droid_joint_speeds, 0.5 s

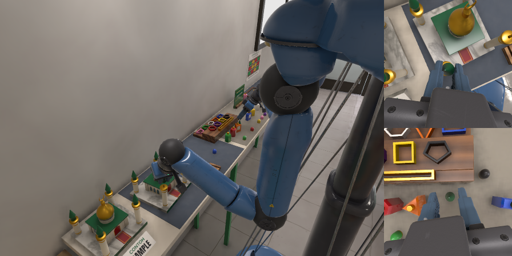R joints 53 14 89 25 -87 -58, 457 -556 76, 49 5 -87, 12 -99 1, 34. L joints 13 -8 131 21 -100 -38, 439 219 161, 43 -27 -86, -54 -84 -1, 19. Torso joints 766. Base. Camera -8 714 754, 47 -72 -50, -84 -54 -1

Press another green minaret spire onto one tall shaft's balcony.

[0.00, 0.00, -0.01, 0.00, 0.00, 0.00, 0.64, -0.14, -0.12, 0.06, -0.25, 0.21, -0.08, 1.00, 0.000, 0.000, 0.000, 0.000]
